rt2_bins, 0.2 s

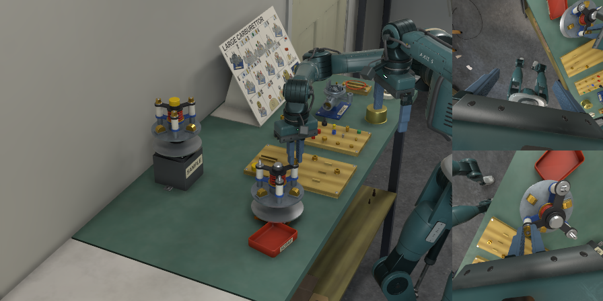R 489 -127 171, 0 1 -100, 100 7 0, 14. L 340 93 393, 0 0 -100, 0 -100 0, 110. Base. Camera 1136 1393 1198, -24 -82 -52, -96 29 -2

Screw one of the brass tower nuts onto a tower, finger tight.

0 128 128 128 128 127 64 236 128 128 128 128 128 128 0 128 128 128
